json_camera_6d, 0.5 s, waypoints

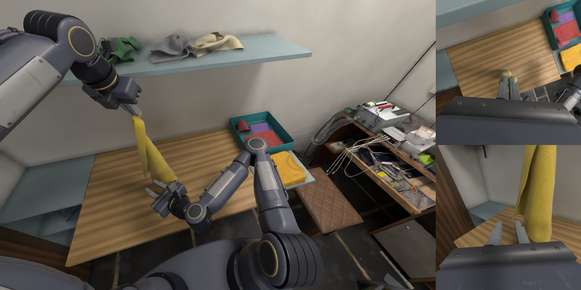R -238 154 581, -81 -25 52, 55 -61 57, 28. L -250 -101 476, 4 36 93, 99 9 -8, 2. Base. Camera 1569, 0 -68 -73
{"right": {"position": [-0.238, 0.154, 0.581], "rotation": [-0.174, -0.751, -0.637, 0.554, -0.609, 0.567], "gripper": 0.028}, "left": {"position": [-0.250, -0.101, 0.476], "rotation": [0.118, -0.930, 0.349, 0.992, 0.095, -0.081], "gripper": 0.002}, "base": [0.000, 0.000, 0.000]}

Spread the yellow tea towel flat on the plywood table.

{"right": {"position": [-0.264, 0.143, 0.602], "rotation": [-0.166, -0.759, -0.629, 0.608, -0.581, 0.541], "gripper": 0.025}, "left": {"position": [-0.250, -0.101, 0.476], "rotation": [0.117, -0.930, 0.349, 0.992, 0.095, -0.081], "gripper": 0.003}, "base": [0.000, 0.000, 0.000]}
